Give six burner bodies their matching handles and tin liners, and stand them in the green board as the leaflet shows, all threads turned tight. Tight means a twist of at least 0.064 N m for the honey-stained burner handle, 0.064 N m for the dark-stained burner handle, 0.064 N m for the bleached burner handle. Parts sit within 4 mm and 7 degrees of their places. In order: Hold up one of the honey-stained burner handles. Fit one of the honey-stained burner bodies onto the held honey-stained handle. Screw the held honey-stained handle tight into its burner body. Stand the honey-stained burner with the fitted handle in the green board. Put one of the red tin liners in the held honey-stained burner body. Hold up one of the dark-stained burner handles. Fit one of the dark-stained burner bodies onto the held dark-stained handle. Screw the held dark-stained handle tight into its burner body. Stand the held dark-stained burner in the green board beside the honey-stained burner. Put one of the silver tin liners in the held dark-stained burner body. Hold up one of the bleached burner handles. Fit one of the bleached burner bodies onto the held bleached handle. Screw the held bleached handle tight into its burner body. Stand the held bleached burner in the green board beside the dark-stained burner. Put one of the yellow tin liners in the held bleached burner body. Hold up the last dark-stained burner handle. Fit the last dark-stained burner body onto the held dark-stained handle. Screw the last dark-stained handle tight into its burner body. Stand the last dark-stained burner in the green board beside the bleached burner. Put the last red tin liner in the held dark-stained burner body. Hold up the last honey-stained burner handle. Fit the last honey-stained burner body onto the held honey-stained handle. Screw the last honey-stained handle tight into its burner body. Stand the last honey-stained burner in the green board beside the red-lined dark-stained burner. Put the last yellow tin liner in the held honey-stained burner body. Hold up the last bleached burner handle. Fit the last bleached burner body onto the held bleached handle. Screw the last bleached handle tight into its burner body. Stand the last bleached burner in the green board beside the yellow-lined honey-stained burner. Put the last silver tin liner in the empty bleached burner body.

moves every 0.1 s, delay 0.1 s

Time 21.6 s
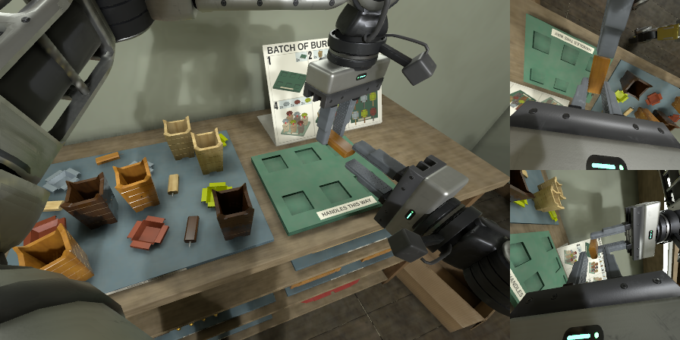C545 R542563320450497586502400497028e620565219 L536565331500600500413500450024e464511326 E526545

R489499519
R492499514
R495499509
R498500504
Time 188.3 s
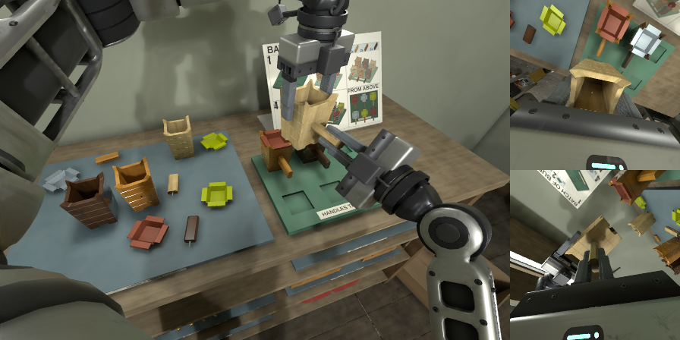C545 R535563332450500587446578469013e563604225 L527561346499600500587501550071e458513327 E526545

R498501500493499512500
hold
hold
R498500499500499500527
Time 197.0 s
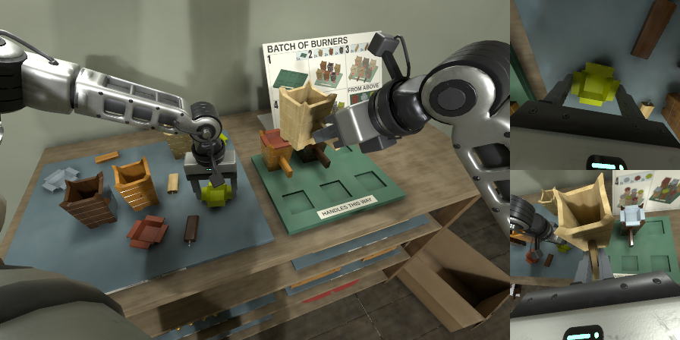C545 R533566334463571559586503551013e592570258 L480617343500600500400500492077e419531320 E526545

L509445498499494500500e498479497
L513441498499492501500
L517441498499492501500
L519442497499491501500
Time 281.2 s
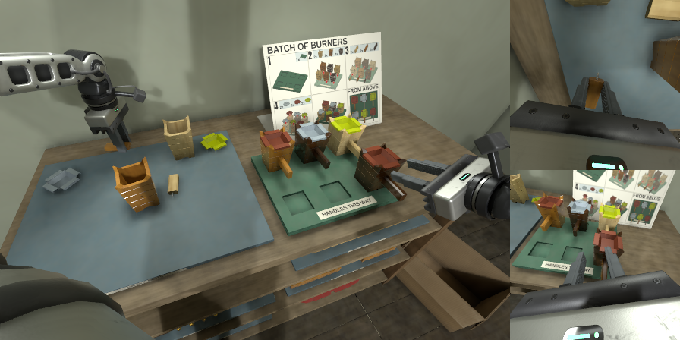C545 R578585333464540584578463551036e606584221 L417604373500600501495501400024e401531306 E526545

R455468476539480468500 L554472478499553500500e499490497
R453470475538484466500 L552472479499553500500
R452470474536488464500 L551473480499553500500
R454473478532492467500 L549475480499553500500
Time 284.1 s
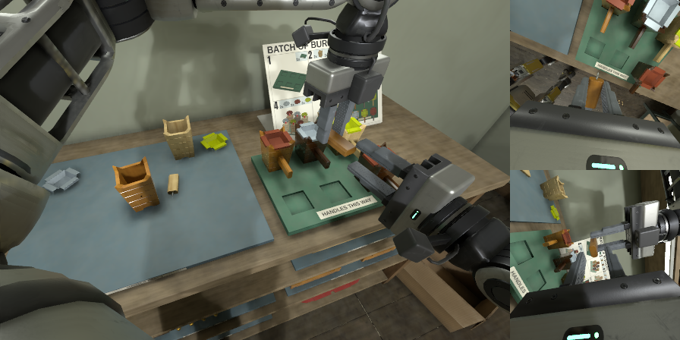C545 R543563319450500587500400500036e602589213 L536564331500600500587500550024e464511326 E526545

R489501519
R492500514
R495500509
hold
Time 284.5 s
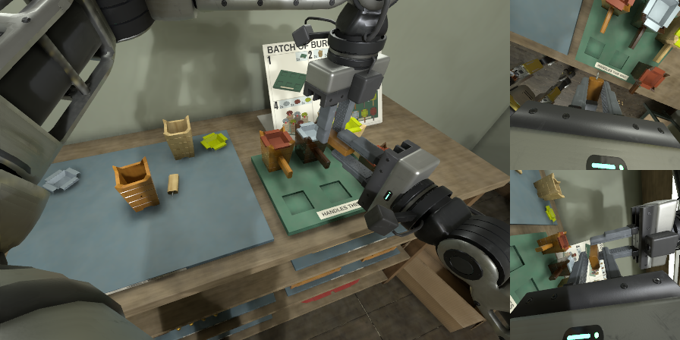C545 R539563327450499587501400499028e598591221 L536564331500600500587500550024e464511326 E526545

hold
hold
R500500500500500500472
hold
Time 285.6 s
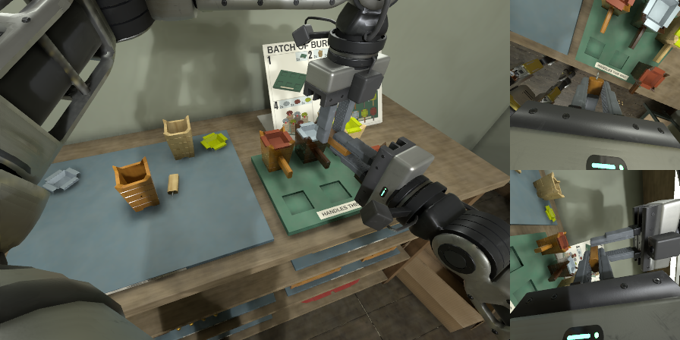C545 R538563328450499587501400499013e597592222 L536564331500600500587500550025e464511326 E526545

hold
hold
L500497500
L499487500
L496476500
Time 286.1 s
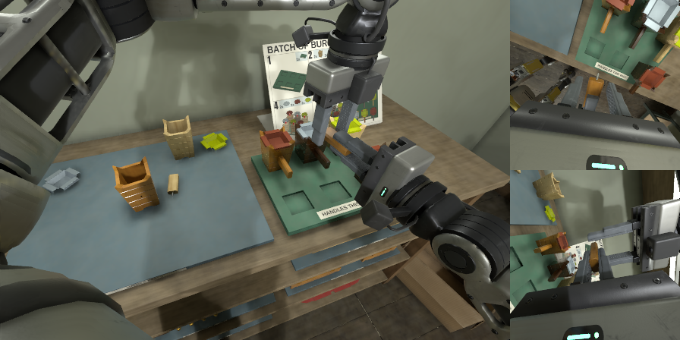C545 R538563328450499587501400499013e597592222 L536564331500600500587500550044e464510325 E526545

L482474502
R500500500502500497500 L466480503500501500540
R500500500509500484500 L452495505500501500540
R500500500516500471500 L444509506500501500532
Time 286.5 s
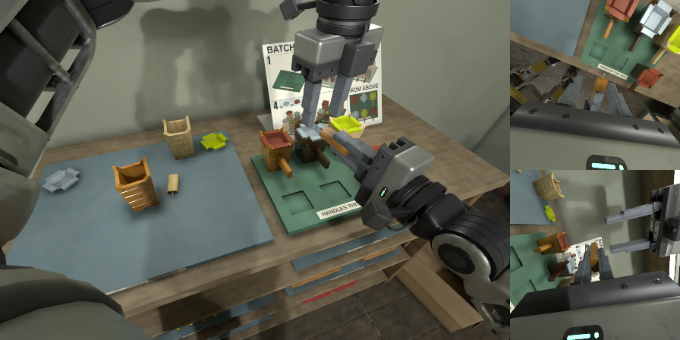C545 R538563328450499587499400498013e597591222 L529555332500600500587500549062e457508325 E526545

R500500500520500465500 L441518506e442511495
R499500499521500463500 L441521505499501501500
R500500499521500463500e512487503 L442521505
R500500499521500464500 L442522505500501501500
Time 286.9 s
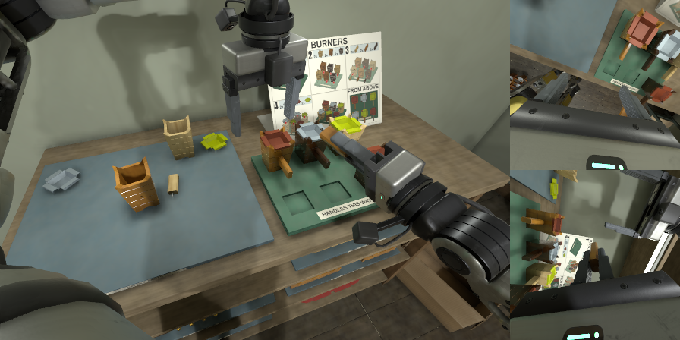C545 R538563328450499587454416473013e604585223 L504561334501600500588499548094e433512323 E526545

R500500500521500464500 L442521505
R499499500521500463500 L442521505500501500500
R500499499521500463500 L442522505
R500499499520500467500 L442522505499501501500
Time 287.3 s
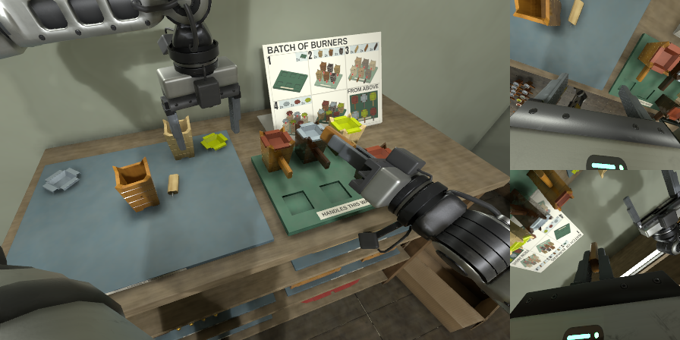C545 R538563328450500586419464453013e609579225 L479570336501600501588499547094e411522314 E526545

R500500500512500479500 L442521505
L443521505500501501500
L443521506
L445522505500501500500
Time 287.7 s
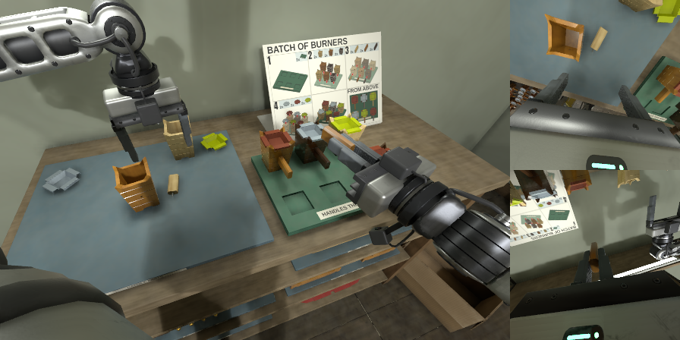C545 R538563328450500586414501450013e612575226 L451581339500600500589500545094e392532294 E526545

L456523504
L469522503
L483514502
hold
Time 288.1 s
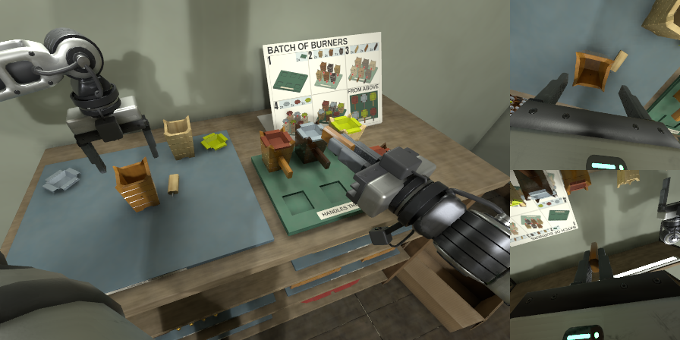C545 R538563328450500586414500450013e612575226 L436589340501600500589500545094e388534286 E526545

hold
hold
hold
L501512499
L502525499
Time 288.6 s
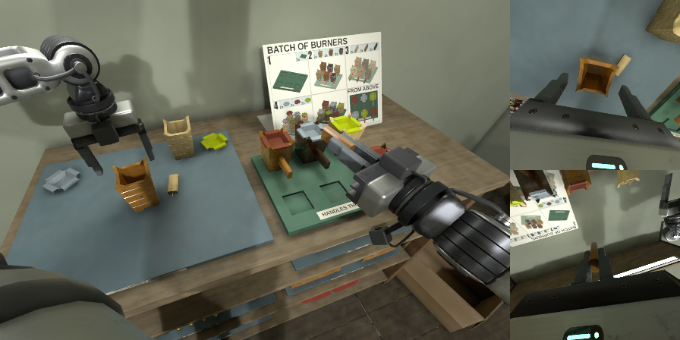C545 R538563328450500586414500450013e612575226 L434590340500600500589500545094e387534286 E526545

L501531499500500501500
L500529500
L500523499
L500515499
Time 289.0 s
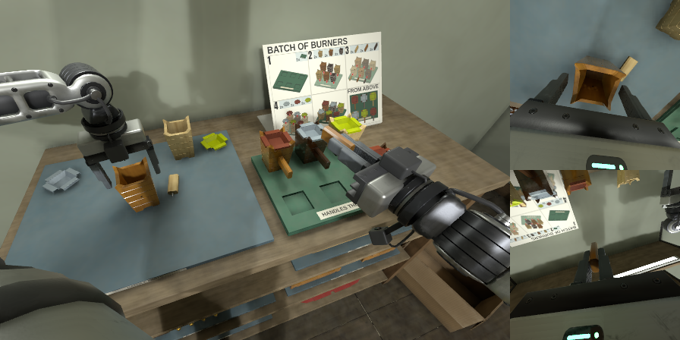C545 R538563328450500586414500450013e612575226 L434602340499600500589501545094e388534287 E526545

L500507500
hold
hold
L500500500500500500460
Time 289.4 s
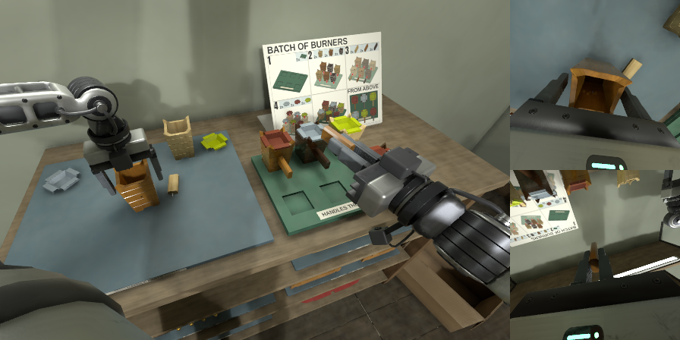C545 R538563328450500586414500450013e612575226 L434606340499600500589501545094e388534288 E526545

L500500500500500500460
L500500500500500500460
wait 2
L500499500500500500460
L500500500500500500490
L500500500500500500490
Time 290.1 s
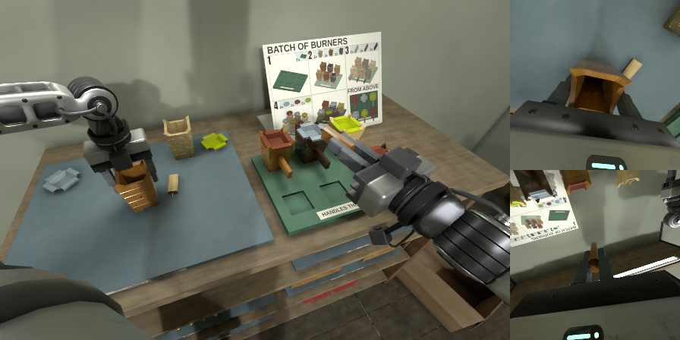C545 R538563328450500586414500450013e612575226 L434606340499600500589501545071e388534288 E526545

L500500500500500500490
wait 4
L503482501
L508463501
L522455502500499500500
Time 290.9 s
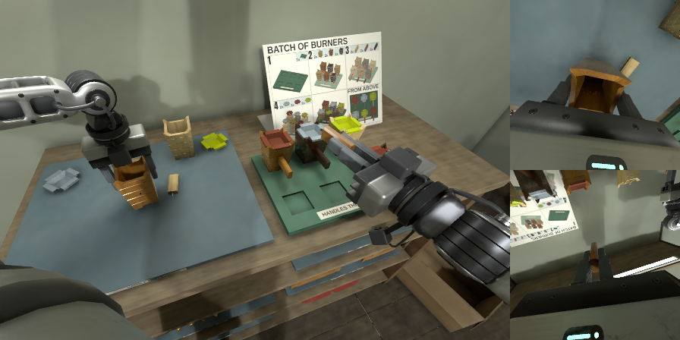C545 R538563328450500586414500450013e612575226 L435601340500600500589500545071e388534287 E526545

L538458504500499500500
L551465507500499500500
L558472507500499500500
L561477507
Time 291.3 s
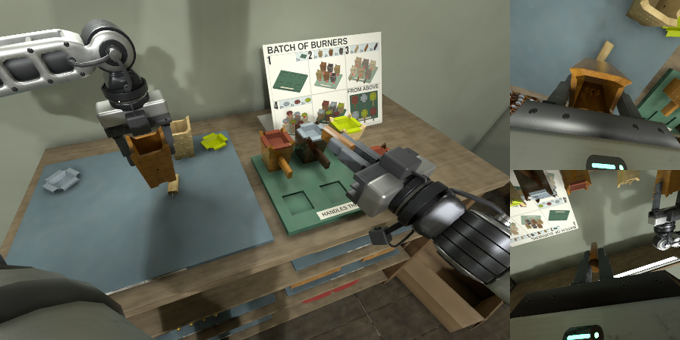C545 R538563328450500586414500450013e612575226 L456583343499600500589501546071e397531301 E526545

L562479508500499499500e540484540
L562480508
L562479508501499500500
L562480507500499500500
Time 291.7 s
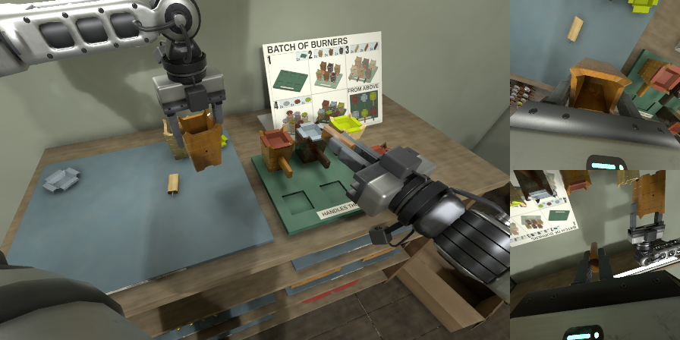C545 R538563328450500586414500450013e612575226 L479575346500600500588500547071e411525314 E526545

L562480507500498500500
L561480507
L561480507
L557481506501500499500e555486508
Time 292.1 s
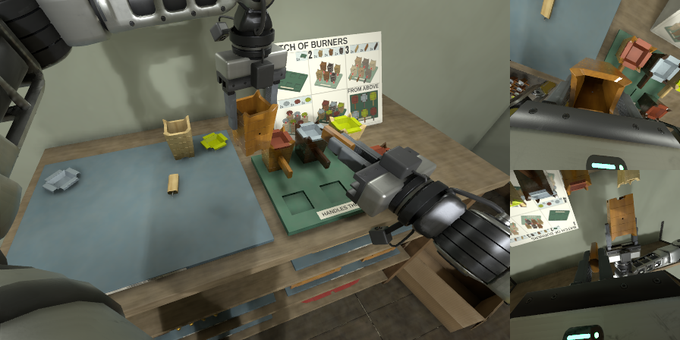C545 R538563328450500586414500450013e612575226 L505567349499600500587501549071e435520325 E526545

L552483502501499499500e550487503
L539488494e536491500
L526494488
L513498491
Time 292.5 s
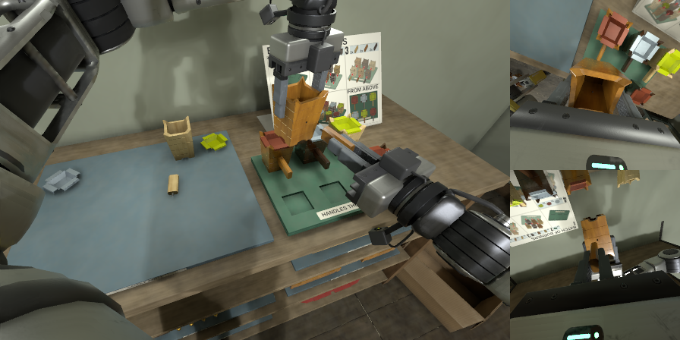C545 R538563328450500586414500450013e612575226 L525561348499600500587501550071e456515327 E526545

hold
hold
hold
hold
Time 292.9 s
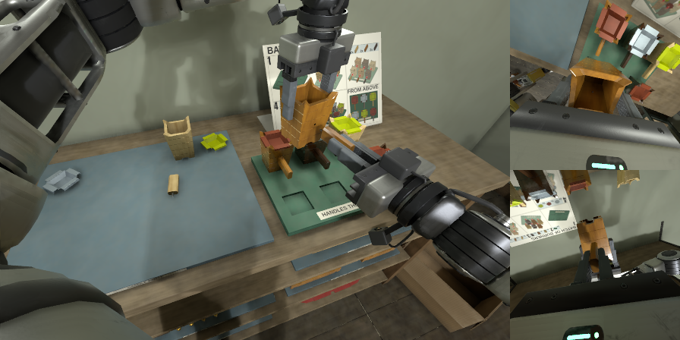C545 R538563328450500586414500450013e612575226 L527561346500600500587500550071e458515327 E526545

R499499503
R497498507
R496499508
R497500506
R497500504
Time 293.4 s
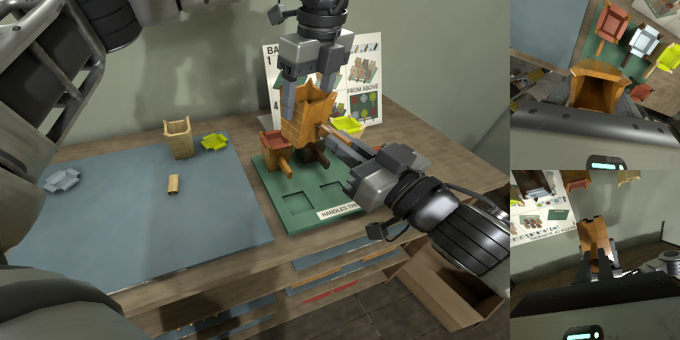C545 R537563330450500586414500450013e611575229 L527561346500600500587500550071e458515327 E526545

R497500504
hold
R500500501498500503500
R500500501488500520500
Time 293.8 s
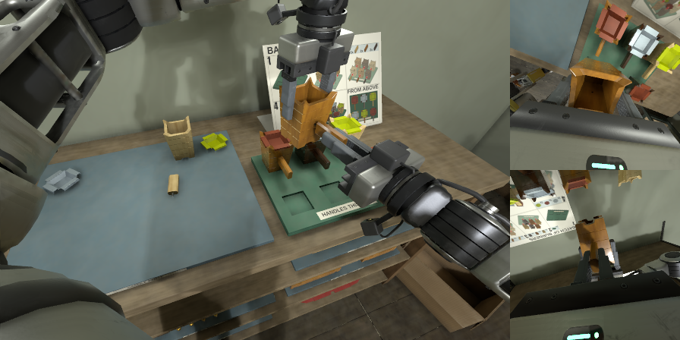C545 R536563331450500586414500450013e610575230 L527561346500600500587500550071e458515327 E526545

R500500501477500539500
R500500501472500548500
R500500500471500550500e482523495
R500499500470500551500
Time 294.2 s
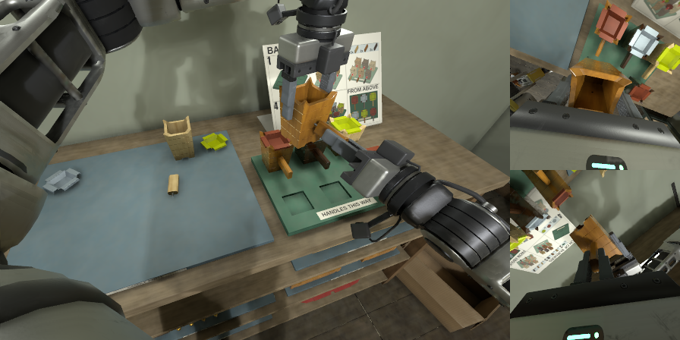C545 R536563332449500586426448457013e607580229 L527561346500600501586500550071e458515327 E526545

R499499501470500551500
R499499501471500550500
R499500501471500550500e469524494
R500500501471500550500
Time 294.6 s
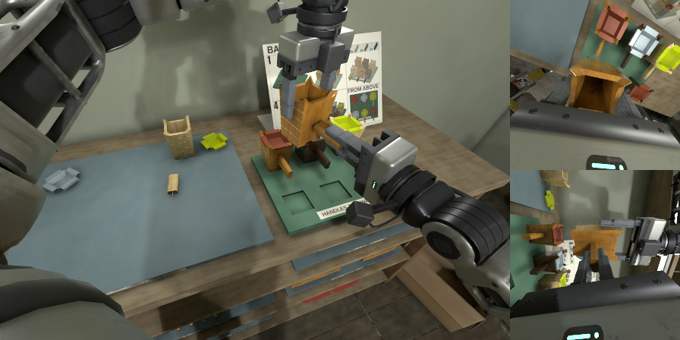C545 R536562332450500586486401492013e598589227 L527560346500600500586500551071e458515327 E526545

R499500501471500550500
R499500501472500550500
R499499501472500550500e456518498
R500499501471500550500
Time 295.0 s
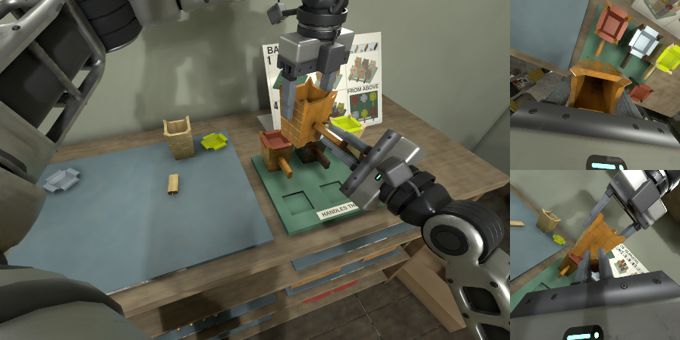C545 R536563332450500586556424533013e583599225 L527561346499600501586500550071e458515327 E526545

R500499501471500550500
R499500501472500550500e453508503
R499500501472500550500e461505503
R499499501471500550500e476502503
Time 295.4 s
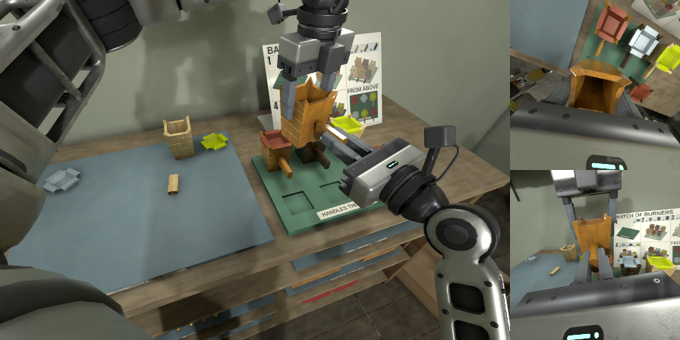C545 R536563332449500586586509550013e560604225 L527561346499600501586500550071e458515327 E526545

R500499501471500550500e491500501
R500499501471501550500e498500500
R500499501471501550500e501500500
R500499501471500550500e502500500
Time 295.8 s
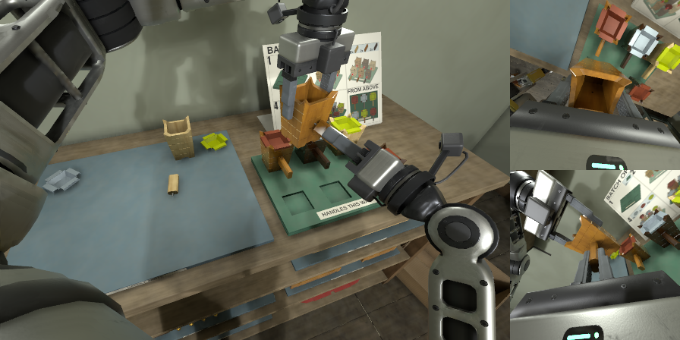C545 R536563332449500586557575533013e557604226 L527561346500600501587500550071e458515327 E526545

R500499501471500550500e502500500
R500500501471501550500e502500500
R499500501471501550500e498501500
R500499501471501550500e497500500
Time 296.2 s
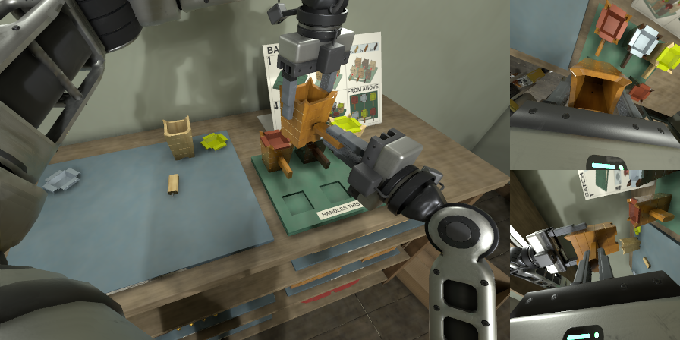C545 R536563332449500586489599493013e558604225 L527561346500600501587500550071e458515327 E526545

R500499501473500547500e498500500
R500500501483500530500e499500500
hold
R500499501499501502500
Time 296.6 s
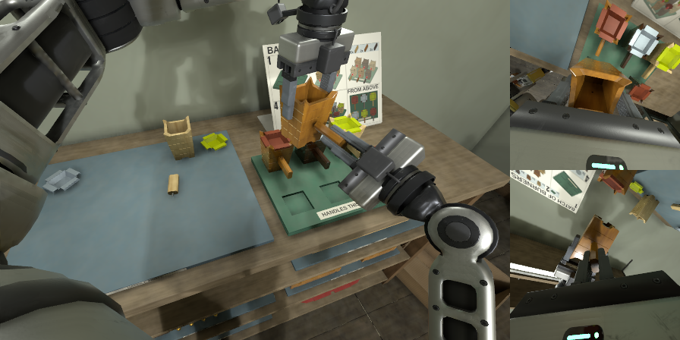C545 R536563332449500586434565461013e557604225 L527561346500600501586500550071e458515327 E526545

hold
hold
R500500501501500499521
hold
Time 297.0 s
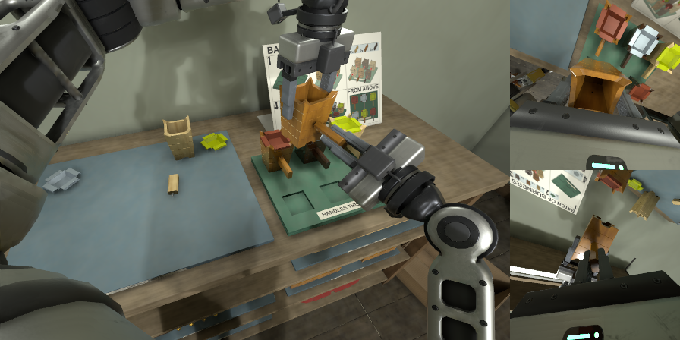C545 R536563332449500586434564461013e557604226 L527561346500600501587500550071e458515327 E526545

hold
hold
R499500499502501496500
R500499499512500478500
